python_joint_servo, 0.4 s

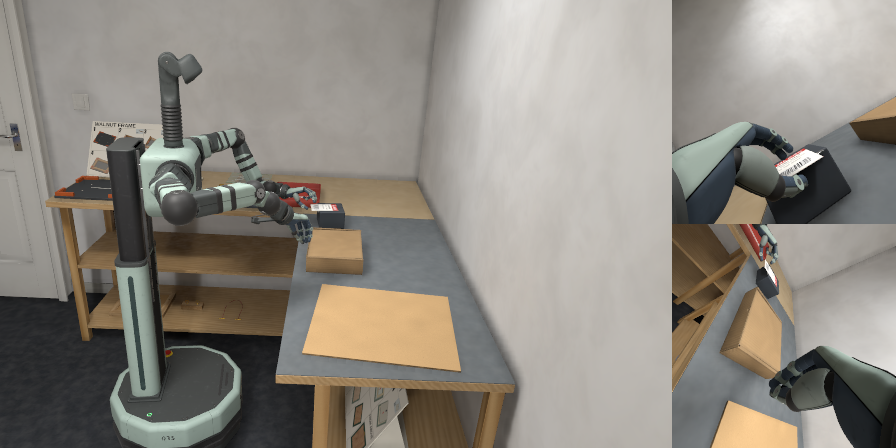R joints 127 79 56 123 40 2 -102, 483 -264 168, 34 -6 -94, 60 78 17, 0, tips 12 36 104, 19 42 105, 3 41 105, -11 42 102. L joints 100 60 18 99 -59 10 -72, 555 289 89, 61 -49 -62, -72 0 -70, 32, tips 13 -17 105, 20 -61 106, 5 -62 105, -9 -34 56. Torso joints 741. Base. Camera 367 -1723 831, 14 91 -38, 99 -13 5
right.servo_j([2.224, 1.378, 0.985, 2.153, 0.699, 0.029, -1.783])
right.gripper.move(0.000)
right.move_thumb(0.012, 0.036, 0.104)
right.move_index(0.019, 0.042, 0.105)
right.move_middle(0.003, 0.041, 0.105)
right.move_ring(-0.011, 0.042, 0.102)
left.servo_j([1.745, 1.054, 0.320, 1.725, -1.032, 0.177, -1.255])
left.gripper.move(0.032)
left.move_thumb(0.013, -0.017, 0.105)
left.move_index(0.020, -0.061, 0.106)
left.move_middle(0.005, -0.062, 0.105)
left.move_ring(-0.009, -0.034, 0.056)
torso.move(0.741)
base.move(0.000, 0.000, 0.000)

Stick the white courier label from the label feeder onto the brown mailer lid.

right.servo_j([2.225, 1.379, 0.985, 2.153, 0.699, 0.029, -1.783])
right.move_thumb(0.013, 0.038, 0.103)
right.move_index(0.018, 0.041, 0.104)
left.servo_j([1.704, 1.016, 0.349, 1.663, -1.034, 0.188, -1.211])
